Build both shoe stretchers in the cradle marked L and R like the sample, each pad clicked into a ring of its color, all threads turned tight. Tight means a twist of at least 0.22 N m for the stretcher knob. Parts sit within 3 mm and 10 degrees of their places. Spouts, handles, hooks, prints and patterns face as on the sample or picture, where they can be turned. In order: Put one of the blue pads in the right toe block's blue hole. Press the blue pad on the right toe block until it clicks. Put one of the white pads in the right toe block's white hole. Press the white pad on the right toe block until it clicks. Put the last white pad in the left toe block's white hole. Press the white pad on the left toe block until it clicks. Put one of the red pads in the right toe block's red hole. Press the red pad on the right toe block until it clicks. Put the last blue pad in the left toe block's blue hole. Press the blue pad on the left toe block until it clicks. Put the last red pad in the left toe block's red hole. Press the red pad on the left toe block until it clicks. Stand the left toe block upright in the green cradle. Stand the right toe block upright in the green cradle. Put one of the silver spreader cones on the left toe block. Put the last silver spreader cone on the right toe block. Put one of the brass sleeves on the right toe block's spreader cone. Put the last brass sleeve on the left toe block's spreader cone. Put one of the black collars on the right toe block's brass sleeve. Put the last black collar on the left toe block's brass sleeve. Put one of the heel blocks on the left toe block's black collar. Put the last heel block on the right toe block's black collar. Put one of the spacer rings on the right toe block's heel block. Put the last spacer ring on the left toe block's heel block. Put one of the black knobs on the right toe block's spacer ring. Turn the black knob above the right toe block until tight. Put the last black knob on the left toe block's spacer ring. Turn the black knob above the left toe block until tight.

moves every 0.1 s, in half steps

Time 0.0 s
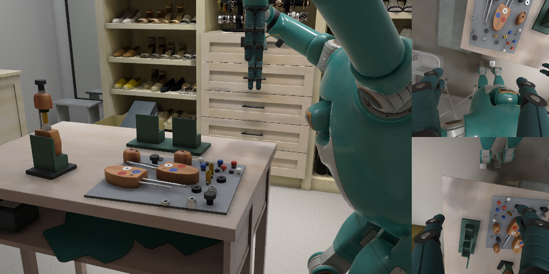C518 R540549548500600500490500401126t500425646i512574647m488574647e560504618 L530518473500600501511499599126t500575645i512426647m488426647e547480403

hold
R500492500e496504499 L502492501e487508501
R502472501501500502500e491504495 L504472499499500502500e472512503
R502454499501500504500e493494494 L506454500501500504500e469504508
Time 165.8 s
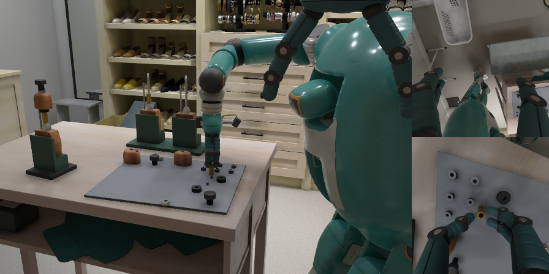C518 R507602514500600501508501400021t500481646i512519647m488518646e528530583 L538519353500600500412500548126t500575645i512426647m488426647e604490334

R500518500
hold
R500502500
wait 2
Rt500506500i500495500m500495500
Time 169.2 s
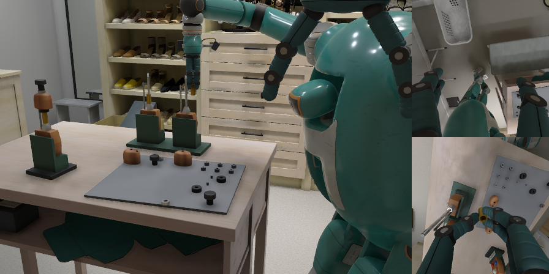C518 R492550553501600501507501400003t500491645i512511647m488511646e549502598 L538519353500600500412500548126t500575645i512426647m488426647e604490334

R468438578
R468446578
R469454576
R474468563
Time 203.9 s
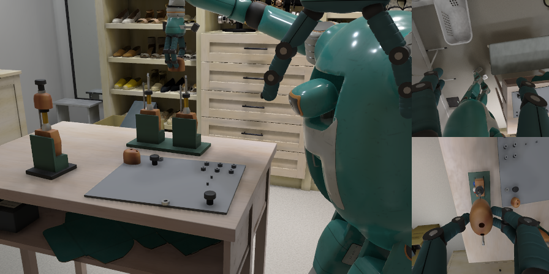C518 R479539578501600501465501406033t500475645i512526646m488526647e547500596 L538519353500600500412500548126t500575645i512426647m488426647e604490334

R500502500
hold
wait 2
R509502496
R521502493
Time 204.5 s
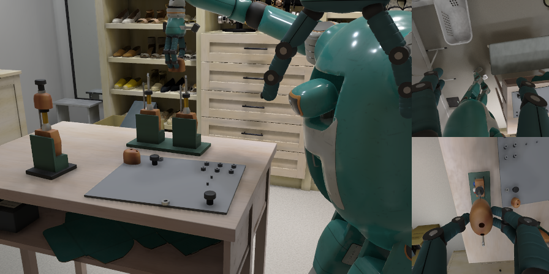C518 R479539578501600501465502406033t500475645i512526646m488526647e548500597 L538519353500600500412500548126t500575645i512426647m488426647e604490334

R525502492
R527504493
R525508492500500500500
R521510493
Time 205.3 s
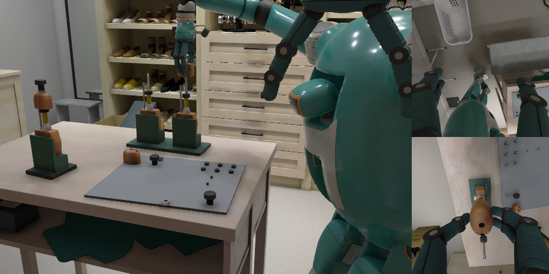C518 R487543575501600501465502406033t500475645i512526646m488526647e555499600 L538519353500600500412500548126t500575645i512426647m488426647e604490334

R500526500
R500532500e503498503
R500530500t500516495i500487497m500486496
R500522500
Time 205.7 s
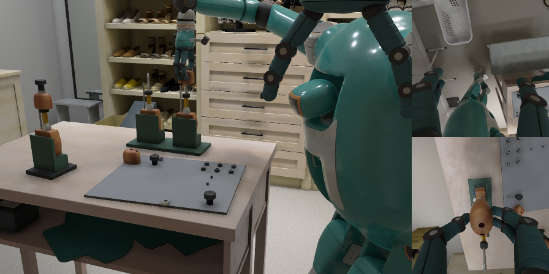C518 R487550575501600502465502406033t500475645i512526646m488526646e556499600 L538519353500600500412500548126t500575645i512426647m488426647e604490334

R500516500
R500516500
R498524499
R500530500
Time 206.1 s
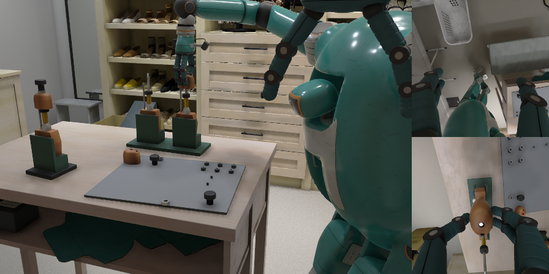C518 R487553575501600501465502406033t500475645i512526647m488526646e556500600 L538519353500600500412500548126t500575645i512426647m488426647e604490334

R500528500
R499520502
R500512500
hold
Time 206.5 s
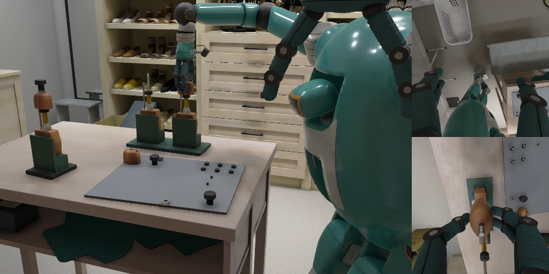C518 R487558576500600502465502406033t500475645i512526647m488526646e556501601 L538519353500600500412500548126t500575645i512426647m488426647e604490334

hold
hold
R500502500500502500500t500508498i500493499m500493498
R500502500500504500500t500499500i500499500m500499500
Rt500499500i500502500m500502500
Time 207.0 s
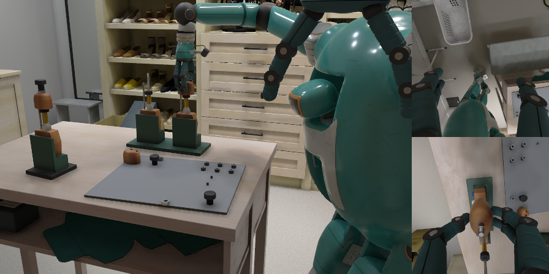C518 R487558575500600502464502407035t500474645i512526647m488526646e556501601 L538519353500600500412500548126t500575645i512426647m488426647e604490334

R500500500t500498500i500503500m500503500
R500490500500498500500t500497500i500504500m500504500
R500476500500496500500t500494500i500505500m500506500
R500454500m500503500
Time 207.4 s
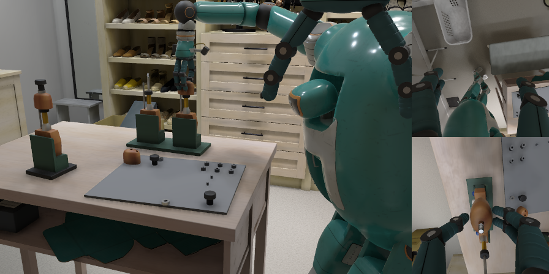C518 R487556575500600501465502406043t500470646i512530647m488530647e556500601 L538519353500600500412500548126t500575645i512426647m488426647e604490334

R500440500m500502500
R496440501
R490452499t500499500
R466476497
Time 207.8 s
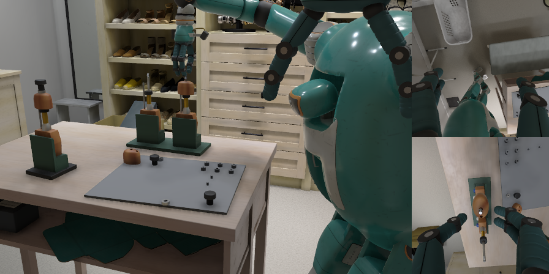C518 R486545575500600501465501406048t500467646i512532647m488532647e554499599 L539519353500600500412500548126t500575645i512426647m488426647e604490334

R442502492
R430528483
R426544474e437522464
R429558464
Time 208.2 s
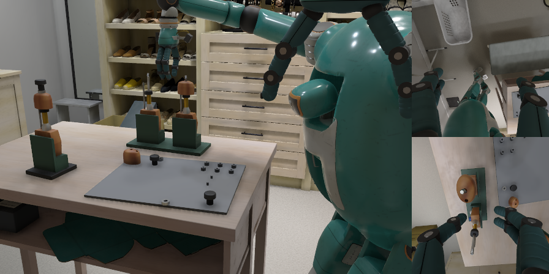C518 R471549572501600501465502406048t500467646i512532647m488532647e541504593 L538519353500600500412500548126t500575645i512426647m488426647e604490334

R435562455
R445568450
R450570447
R456572442
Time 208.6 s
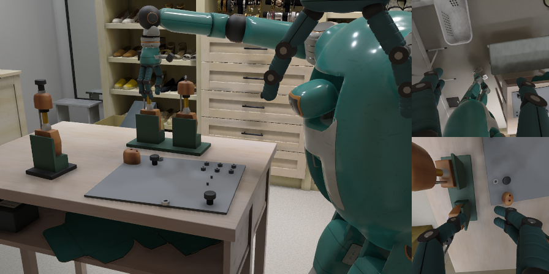C518 R458563562501600502465502406048t500467646i512532647m488532647e528511584 L538519353500600500412500548126t500575645i512426647m488426647e604490334

R461572438
R466572437
R468572435
R471572438
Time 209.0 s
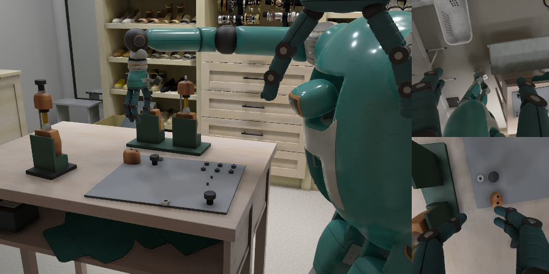C518 R450580548501600502465502406048t500467646i512532647m488532647e519520573 L538519353500600500412500548126t500575645i512426647m488426647e604490334

R474570445e472530451
R478556461
R484538475
R491524487
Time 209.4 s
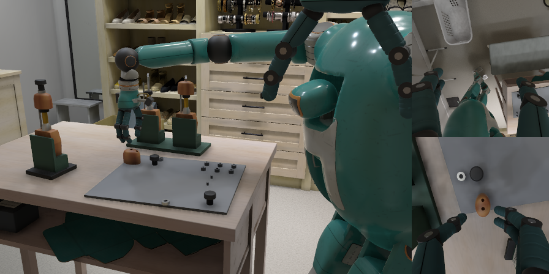C518 R445592539501600502465502406048t500467646i512532647m488532647e514526564 L538519353500600500412500548126t500575645i512426647m488426647e604490334

R495512495
R499506498
hold
R500500500
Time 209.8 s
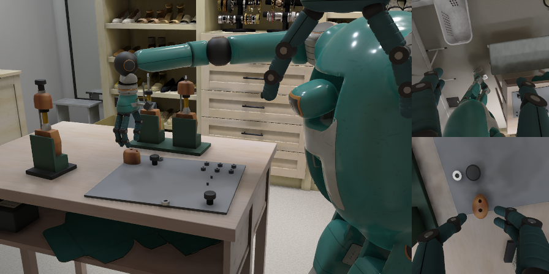C518 R445594538501600502465502406048t500467646i512532647m488532647e514527562 L538519353500600500412500548126t500575645i512426647m488426647e604490334

hold
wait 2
R500510500500502500500
R500522500
R500534500500502500500
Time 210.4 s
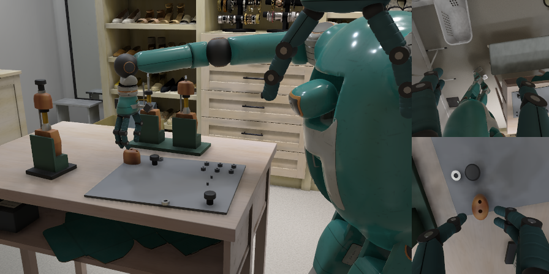C518 R445595538500600502464502407048t500467646i512532647m488532647e514528562 L538519353500600500412500548126t500575645i512426647m488426647e604490334

R500540500
R501540498
R500534500
R500524500
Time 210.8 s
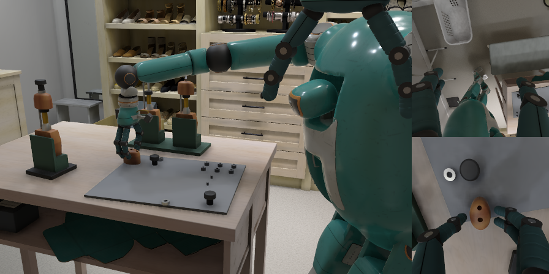C518 R445604538501600502464502407048t500467646i512532647m488532647e514532560 L538519353500600500412500548126t500575645i512426647m488426647e604490334

R500518500
hold
hold
hold
Rt500505500i500495500m500495500
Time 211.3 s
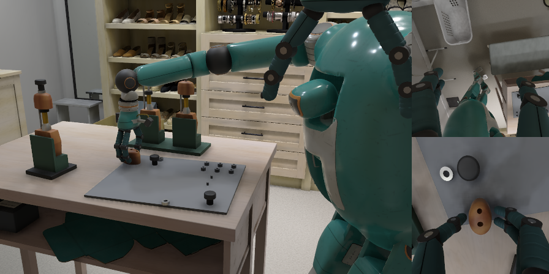C518 R445607538500600502464502407048t500467646i512532647m488532647e514534560 L538519353500600500412500548126t500575645i512426647m488426647e604490334

hold
Rt500505500i500495500m500495500
Rt500505500i500495500m500495500
Rt500505500i500495500m500495500
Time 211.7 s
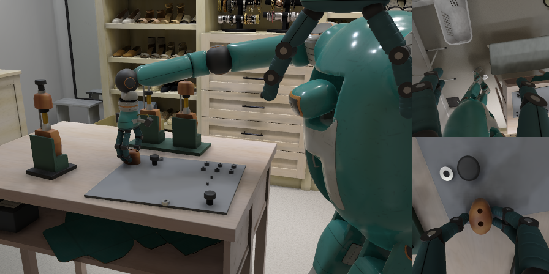C518 R445607538500600502464502407037t500473646i512527647m488526647e514534560 L538519353500600500412500548126t500575645i512426647m488426647e604490334

Rt500501500i500495500m500495500
Rt500504499i500497499m500498499
Rt500511497i500493498m500494498
Rt500517494i500489496m500490496
Rt500517494i500488496m500488497
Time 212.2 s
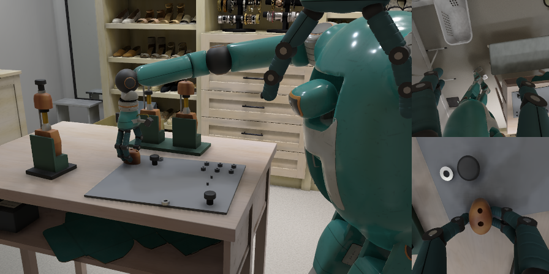C518 R445607538500600502464502407033t500474645i512525647m488525646e514534560 L538519353500600500412500548126t500575645i512426647m488426647e604490334

Rt500517494i500487496m500487497
hold
hold
R500490500i500486496
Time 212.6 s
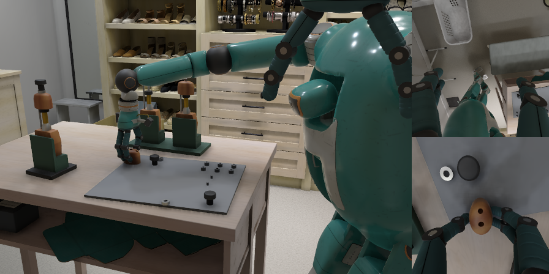C518 R445607538500600502464502407033t500475645i512525647m488525646e514534560 L538519353500600500412500548126t500575645i512426647m488426647e604490334

R500478500500502500500
R501464502500518500500
R503458503498536499500
R504452509498548499500
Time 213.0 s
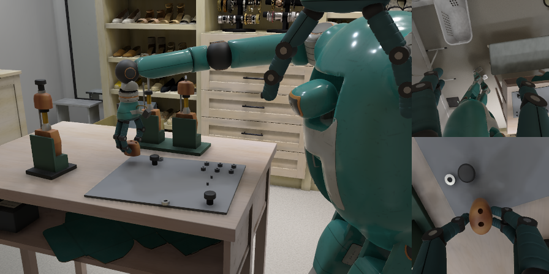C518 R445600538500600501451501413033t500475645i512525647m488525646e514530562 L538519353500600500412500548126t500575645i512426647m488426647e604490334

R504448516500556500500e505470518
R507448521501560498500e507468521
R508448523501560498500e509472521
R510450525500562500500e510476524
